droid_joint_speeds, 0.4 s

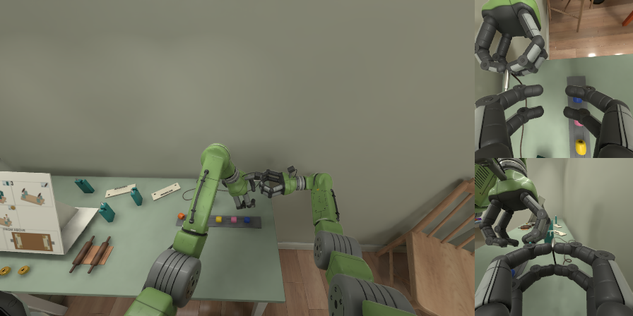R joints 13 37 7 43 135 -131 44, 610 -72 101, -1 100 -4, 100 1 0, 1, tips 18 -9 131, 18 8 131, -18 6 131, -18 -5 131. L joints -16 1 62 60 76 -137 73, 541 -34 100, 12 -44 -89, -99 4 -15, 30, tips 18 23 131, 18 -23 130, -18 -23 131, -18 23 131. Torso joints 631. Base. Camera 119 2 666, 76 2 -65, 3 -100 0

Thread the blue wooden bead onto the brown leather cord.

[0.00, 0.00, 0.00, 0.00, 0.00, 0.00, 0.00, 1.00, 0.000, 0.000, 0.000, 0.000, 0.000, 0.000, 0.000, 0.000, 0.000, 0.000, 0.000, 0.000, 0.23, -0.22, -0.11, -0.02, 0.56, 0.21, -0.31, 0.76, 0.000, 0.000, 0.000, 0.000, 0.000, 0.000, 0.000, 0.000, 0.000, 0.000, 0.000, 0.000, 0.000, 0.000, 0.000, 0.000]
